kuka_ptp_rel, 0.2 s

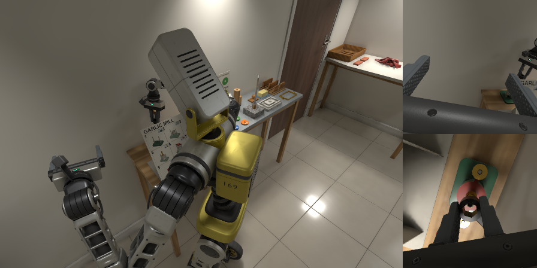R joints 100 53 -109 77 110 -77 107, 511 -315 189, -1 20 -98, 100 5 0, 28. L joints 18 31 27 143 -104 76 -6, 396 219 439, 79 -62 -7, -62 -78 -8, 110. Torso joints 479. Base. Camera -168 489 898, 33 -70 -63, -91 -41 -3

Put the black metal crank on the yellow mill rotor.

R: PTP_REL {A1 0.13, A2 0.18, A3 -0.42, A4 1.33, A5 -1.39, A6 0.92, A7 1.16}
R: GRIP(0.0)
